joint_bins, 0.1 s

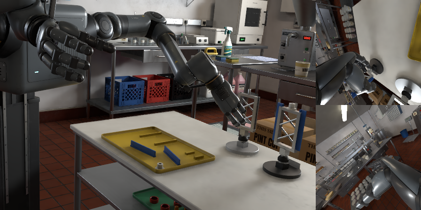R joints -2 82 26 144 -146 80 -32, 511 -281 448, 91 32 -27, 32 -95 -4, 96, tips 17 -13 122, 29 106 123, 6 107 125, -18 107 121. L joints 21 95 -46 125 32 -57 1, 528 442 188, 21 78 -59, -73 53 44, 44, tips 16 -17 123, 26 -77 125, 6 -77 124, -13 -40 66. Torso joints 659. Base. Camera 940 -792 528, -49 84 -25, 85 52 7

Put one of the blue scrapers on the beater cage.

128 128 128 128 128 128 128 255 128 128 128 128 128 128 128 128 128 128 128 128 135 127 130 129 152 125 113 117 128 128 128 128 128 128 128 128 128 128 128 128 128 128 128 128
